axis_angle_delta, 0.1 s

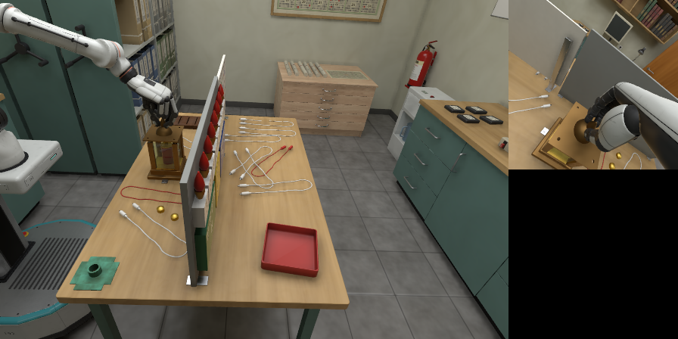R 690 59 232, 3 2 -100, 100 2 3, 10, tips 21 50 176, 34 80 178, 8 82 177, -14 61 80, -31 60 72. Base. Camera 993 -990 753, 5 82 -57, 100 -2 6

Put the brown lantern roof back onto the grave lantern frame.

position: 0.2 0.2 0.0; rotation: -0.12 0.99 -0.02 0.1; gripper: 0.0; thumb: 0.2 2.7 -1.0; index: -0.3 -1.3 -0.5; middle: 0.0 -1.3 -0.6; ring: 0.0 0.0 0.0; little: 0.1 0.0 0.0
base: 0.0 0.0 0.0
